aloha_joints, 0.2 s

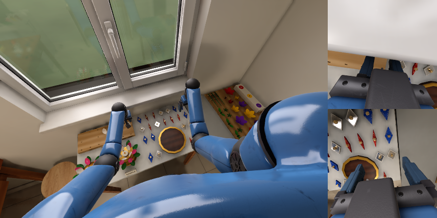R joints 16 18 90 0 -108 -16, 523 -341 964, 0 0 -100, 0 -100 0, 94. L joints -15 25 64 -3 -78 16, 608 87 879, 19 0 -98, 1 -100 0, 37. Torso joints 791. Base. Camera 97 -23 1705, 52 -18 -83, -33 -94 0
[-0.261, 0.437, 1.109, -0.052, -1.366, 0.276, 0.40, 0.275, 0.315, 1.577, 0.000, -1.892, -0.275, 1.00, 0.791, 0.000, 0.000, 0.000]

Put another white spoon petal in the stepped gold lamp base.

[-0.261, 0.444, 1.066, -0.054, -1.330, 0.287, 0.40, 0.275, 0.316, 1.575, 0.000, -1.892, -0.275, 1.00, 0.791, 0.000, 0.000, 0.000]
